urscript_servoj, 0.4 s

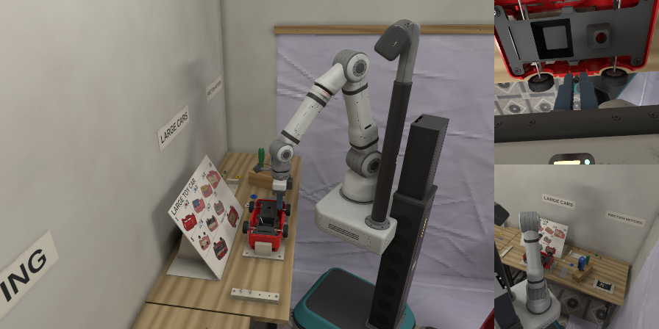R joints -63 12 130 1 37 32, 231 347 143, 0 1 -100, 50 -86 -1, 8. Torso joints 482. Camera -390 1251 867, 58 -68 -45, -76 -65 -2
servoj([-1.0965, 0.2096, 2.2667, 0.0185, 0.6538, 0.5560])
rq_move(236)
set_torso([0.482])

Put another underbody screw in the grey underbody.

servoj([-0.8782, 0.1346, 2.3795, 0.0113, 0.6205, 0.3431])
rq_move(242)
